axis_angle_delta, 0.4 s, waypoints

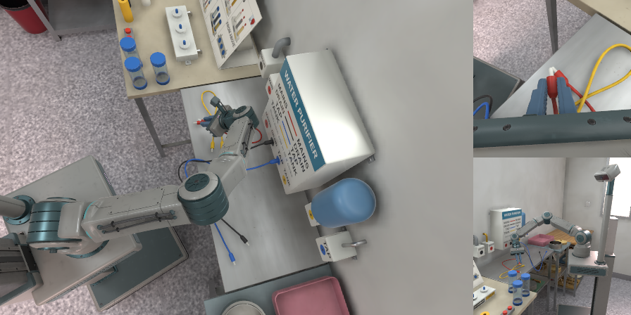R 569 158 75, -34 57 -75, 86 50 -1, 14. Base. Camera 336 -258 1033, 26 23 -94, 84 -53 10

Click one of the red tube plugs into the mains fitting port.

position: 3.9 0.1 2.0; rotation: 0.01 0.00 -1.00 26.9; gripper: 0.0
base: 0.0 0.0 0.0
